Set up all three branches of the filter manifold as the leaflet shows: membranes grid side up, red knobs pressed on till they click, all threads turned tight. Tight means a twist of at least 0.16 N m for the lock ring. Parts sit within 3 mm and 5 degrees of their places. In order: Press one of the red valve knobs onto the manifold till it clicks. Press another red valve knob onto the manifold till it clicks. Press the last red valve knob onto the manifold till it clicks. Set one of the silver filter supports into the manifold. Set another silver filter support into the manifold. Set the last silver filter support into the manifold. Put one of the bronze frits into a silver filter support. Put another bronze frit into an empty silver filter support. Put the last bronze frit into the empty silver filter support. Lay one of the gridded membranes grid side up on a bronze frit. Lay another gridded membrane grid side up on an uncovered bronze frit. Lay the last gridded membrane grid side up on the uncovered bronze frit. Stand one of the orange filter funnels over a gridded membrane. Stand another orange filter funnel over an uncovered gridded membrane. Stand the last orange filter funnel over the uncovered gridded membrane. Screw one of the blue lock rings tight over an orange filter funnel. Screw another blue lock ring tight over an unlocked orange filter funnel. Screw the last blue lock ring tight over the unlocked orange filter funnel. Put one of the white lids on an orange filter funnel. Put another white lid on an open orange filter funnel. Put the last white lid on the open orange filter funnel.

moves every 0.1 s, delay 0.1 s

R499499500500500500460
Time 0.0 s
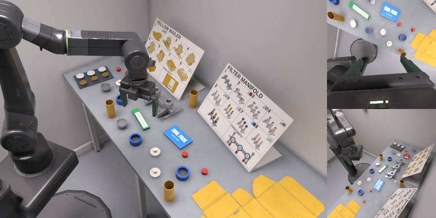C546 R480686430500600500591500459110e392599426

R503503500500500500460
R510510499500500500460
R520521497500500500460
R530531495500500500464
R537536493
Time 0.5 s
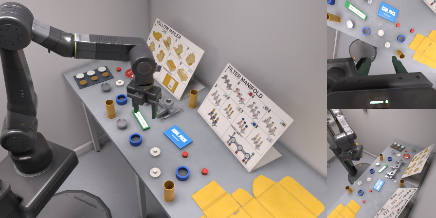C546 R489695429499600500591501459044e403602427

R539537493
R538538493
R538538493
R538538493
R538538493
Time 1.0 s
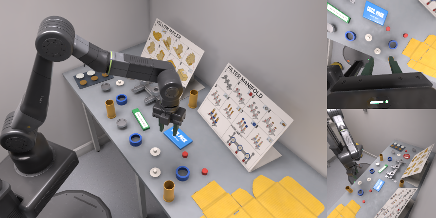C546 R509714426499600500591501459044e424612429

R538537493
R538537493
R538538494
R537538493
R536539493
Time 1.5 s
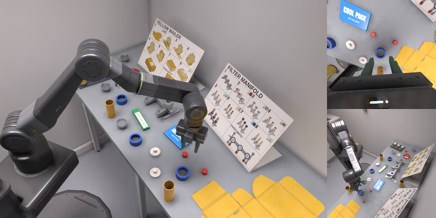C546 R530735422499600500591501459044e447630429

R534540494
R529538495
R521533496
R512524497
R505515499
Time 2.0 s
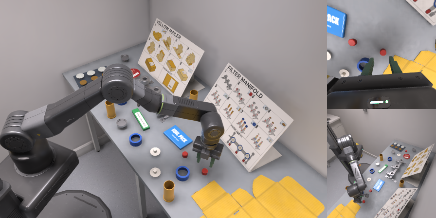C546 R546756419499600500591501459044e464653429

R501507500
hold
hold
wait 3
R498498499
hold
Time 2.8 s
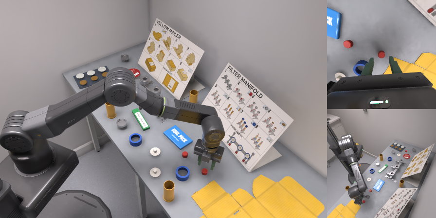C546 R547759419500600500591500459044e465656429

R498498500
hold
hold
R499507499
R499515499
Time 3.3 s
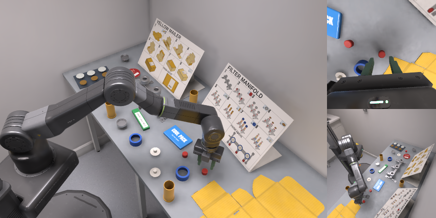C546 R547759419500600500591500459044e466656429

R499522500
R499524500
R499519500
R499511500500500499500
R499504500
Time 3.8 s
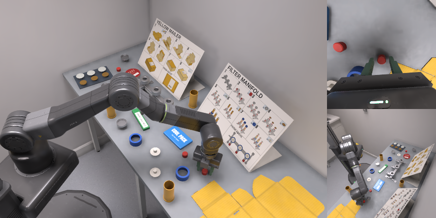C546 R547770419500600500591500459044e468662429

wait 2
R499499500500500500460
R499499500500500500460
R499499500500500500460
hold
R499499499500500500473
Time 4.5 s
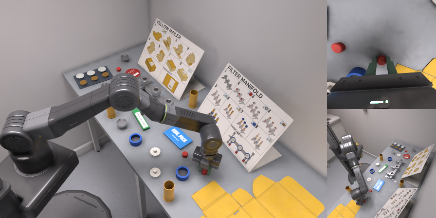C546 R547770419500600500591500459025e468663429

hold
R498497500
R498490501
R496481504
R489473515
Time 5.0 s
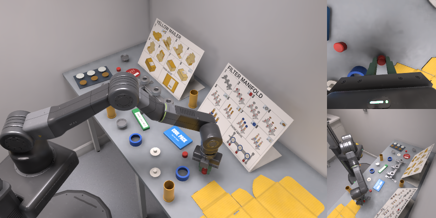C546 R546766420500600500591500459025e467660429

R482470528
R476474537
R473481542
R472487544
R472490545
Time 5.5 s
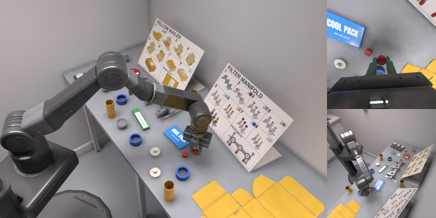C546 R535755437500600500591500459025e459647437

R472492545
R471492545
R471492545
R471492545
R471493545
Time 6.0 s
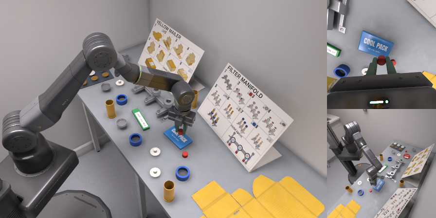C546 R520751462500600500591500459025e448637450

R471492545
R471492545
R471493545
R472494544
R473495542
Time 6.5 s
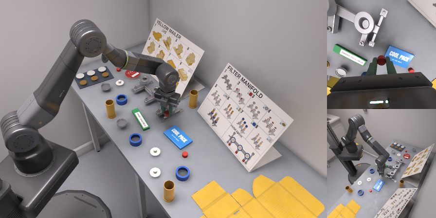C546 R503748489500600500591500459025e435631464

R477498535
R482501527
R489503516
R495503507
R498502501
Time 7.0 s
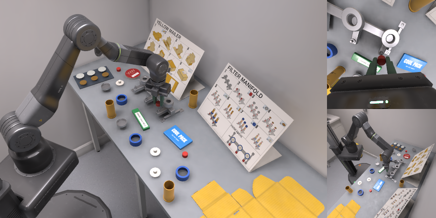C546 R495749502500600500591500459025e431631471

hold
hold
hold
R499506500
R500513499
R500516499
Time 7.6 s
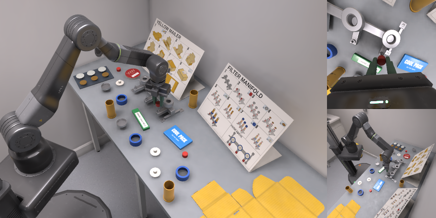C546 R495750502500600500591500459025e431632471

R499514499
R499512500
R499511500
R499510500
R499510499
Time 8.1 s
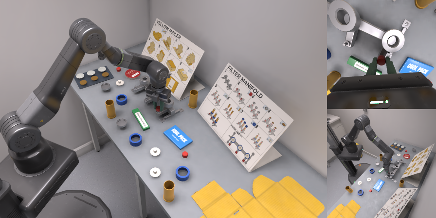C546 R496758502500600500591500459025e434636473

R499511499
R499514499500500500500
hold
hold
R499505499
